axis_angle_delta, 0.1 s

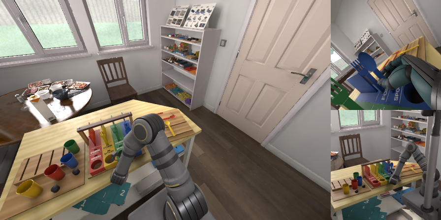R 490 44 95, 100 -7 -7, -7 -100 1, 10, tips 12 27 105, 18 50 106, 4 50 105. Base. Head -33 39. Camera 11 112 661, 65 -43 -63, -55 -83 0

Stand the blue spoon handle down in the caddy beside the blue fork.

position: 0.0 -0.1 -0.3; rotation: 0.37 0.93 -0.05 0.1; gripper: 0.0; thumb: 0.0 0.5 0.0; index: 0.0 -0.2 0.0; middle: 0.0 -0.2 -0.1
base: 0.0 0.0 0.0
